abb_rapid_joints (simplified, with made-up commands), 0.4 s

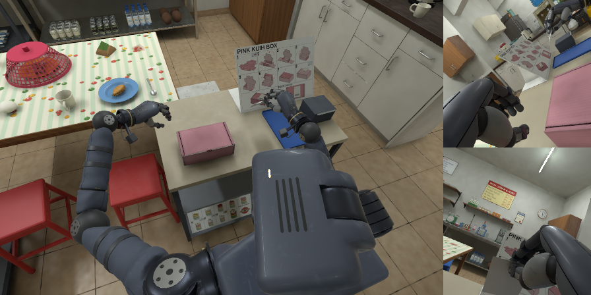R joints 14 27 2 126 23 -43 22, 592 -254 980, 80 26 -54, 57 -7 82, 0, tips 15 42 123, 20 52 125, 4 54 125, -13 55 121, -28 51 109. L joints 61 39 -39 77 106 -63 -47, 644 151 943, 20 -46 -87, -34 80 -50, 21, tips 15 -29 124, 21 -64 125, 4 -65 125, -12 -66 122, -27 -68 110. Torso joints 567. Base. Camera 2 169 1596, 56 -22 -80, -34 -94 3
T_ROB_R: MoveAbsJ [13.6,27.5,2.4,125.8,23.0,-42.6,22.5], v10, fine, tool0;
T_ROB_R: g_MoveTo 0.0;
T_ROB_R: Set_thumb [14.8,41.6,123.3];
T_ROB_R: Set_index [20.3,51.7,125.3];
T_ROB_R: Set_middle [3.6,54.3,124.7];
T_ROB_R: Set_ring [-12.6,55.5,120.6];
T_ROB_R: Set_little [-27.8,50.8,109.0];
T_ROB_L: MoveAbsJ [60.7,38.8,-39.4,77.3,105.7,-63.2,-47.0], v10, fine, tool0;
T_ROB_L: g_MoveTo 21.0;
T_ROB_L: Set_thumb [15.0,-28.7,124.4];
T_ROB_L: Set_index [20.6,-64.2,125.0];
T_ROB_L: Set_middle [4.2,-65.2,125.1];
T_ROB_L: Set_ring [-12.3,-65.9,122.0];
T_ROB_L: Set_little [-27.3,-67.5,109.5];
Set_torso [567.0];
Set_base [0.0,0.0,0.0];

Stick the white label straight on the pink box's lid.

T_ROB_R: MoveAbsJ [17.9,12.7,-10.5,128.0,2.2,-49.8,25.6], v300, fine, tool0;
T_ROB_R: Set_thumb [16.7,50.7,120.3];
T_ROB_R: Set_index [19.8,42.4,121.6];
T_ROB_R: Set_middle [3.8,51.6,123.3];
T_ROB_R: Set_ring [-12.6,55.3,120.6];
T_ROB_R: Set_little [-27.8,50.7,109.0];
T_ROB_L: MoveAbsJ [60.8,38.8,-39.4,77.4,105.7,-63.2,-46.9], v10, fine, tool0;
T_ROB_L: Set_thumb [15.2,-29.0,123.9];
T_ROB_L: Set_index [20.6,-64.2,124.9];
T_ROB_L: Set_middle [4.2,-65.0,125.0];
T_ROB_L: Set_ring [-12.3,-65.8,122.0];
T_ROB_L: Set_little [-27.4,-67.4,109.5];
Set_base [-0.1,0.0,0.0];
